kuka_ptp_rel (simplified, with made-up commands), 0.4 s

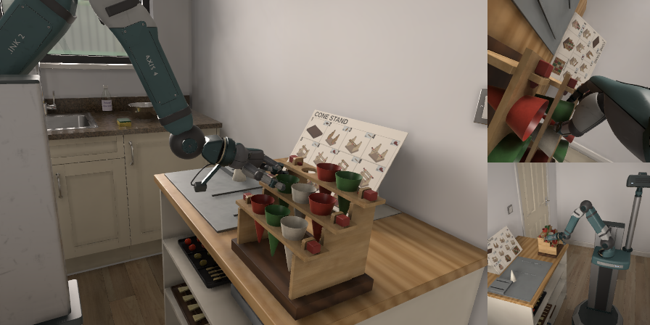R joints 103 31 126 -49 -76, -98 -577 192, -72 -57 -39, 62 -79 0, 29, tips 15 16 125, 15 77 125, 7 43 71. Torso joints 722. Base. Camera -702 -129 473, 83 -47 -31, -48 -88 4

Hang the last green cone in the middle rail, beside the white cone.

GRIP(34.4)
SET_thumb({thumb_x -0.4, thumb_y -5.2, thumb_z 0.0})
SET_index({index_x -0.2, index_y 5.1, index_z 0.3})
SET_middle({middle_x 0.0, middle_y 0.0, middle_z 1.0})
